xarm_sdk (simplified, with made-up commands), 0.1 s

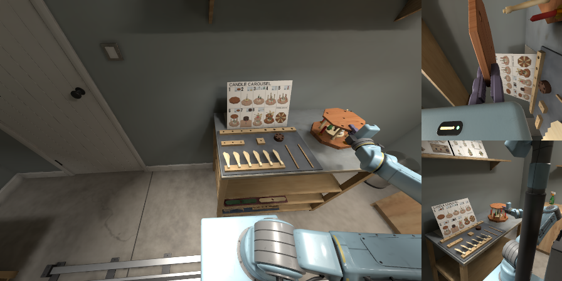R 482 -500 209, 99 -17 0, 0 0 -100, 9. Base. Camera 19 181 661, 68 -3 -73, -5 -100 0
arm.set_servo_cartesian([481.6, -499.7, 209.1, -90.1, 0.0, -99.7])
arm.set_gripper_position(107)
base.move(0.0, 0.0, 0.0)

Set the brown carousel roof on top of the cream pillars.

arm.set_servo_cartesian([511.5, -544.3, 208.0, -89.6, 0.0, -98.7])
arm.set_gripper_position(1)
base.move(0.0, -0.1, 0.0)
